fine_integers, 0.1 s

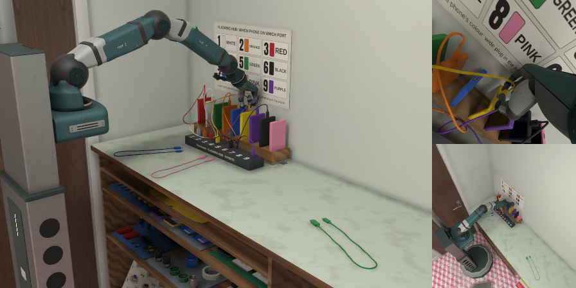R 816 42 174, 5 0 -100, 100 3 5, 1, tips 19 35 107, 19 58 108, 7 45 63. Base. Camera -549 -1573 732, 56 76 -32, 80 -60 -1
81578,4175,17433,21609,22296,630,139,1850,3476,10650,1921,5763,10822,673,4467,6313,0,0,0

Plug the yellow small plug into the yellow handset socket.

81593,4060,16741,21625,22308,549,59,2010,5174,9662,2152,4212,9876,669,4466,6367,-1,0,-1
